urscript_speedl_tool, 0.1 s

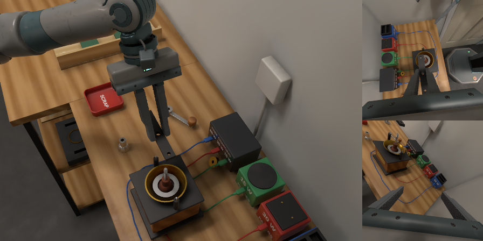R 41 667 104, 55 63 55, 84 -42 -36, 128. L -34 605 417, 17 92 -35, -90 0 -43, 22. Camera 831, 2 80 59, 100 -2 0

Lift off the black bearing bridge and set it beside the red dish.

speedl(in_tool([0.000, 0.000, 0.000, 0.00, 0.00, 0.00]), a=5) # right
rq_move(0) # right
speedl(in_tool([-0.214, -0.037, 0.045, 0.00, 0.00, 0.00]), a=5) # left
rq_move(255) # left
